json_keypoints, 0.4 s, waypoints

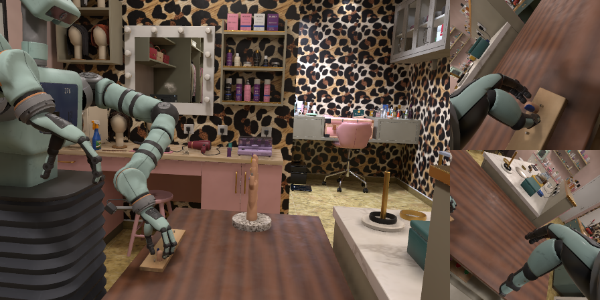R 324 -367 291, 0 0 -100, 100 0 0, 81, tips 13 -10 103, 18 89 104, 3 90 105. L 407 -109 34, 7 -2 -100, -93 36 -7, 31, tips 13 -18 104, 20 -61 105, 6 -61 106. Base. Camera 669 -958 443, -11 98 -15, 99 12 3
{"right": {"points": [324.1, -367.3, 411.0, 273.5, -367.0, 291.1, 374.1, -366.9, 290.9], "thumb": [12.6, -10.3, 103.3], "index": [17.8, 89.0, 104.3], "middle": [3.4, 89.6, 105.3]}, "left": {"points": [399.2, -106.0, 153.7, 383.6, -99.6, 32.2, 430.6, -117.9, 35.7], "thumb": [12.8, -17.6, 104.3], "index": [20.0, -60.7, 105.1], "middle": [5.7, -60.8, 105.6]}, "base": [0.0, 0.0, 0.000]}

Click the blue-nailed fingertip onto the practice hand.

{"right": {"points": [324.0, -367.2, 411.1, 273.5, -366.9, 291.2, 374.1, -366.9, 290.9]}, "left": {"points": [399.7, -105.6, 152.0, 388.5, -100.9, 30.9, 426.6, -115.8, 33.8], "thumb": [12.8, -22.6, 104.3], "index": [20.0, -56.5, 105.1], "middle": [5.7, -54.8, 105.6]}, "base": [0.0, -0.2, 0.000]}
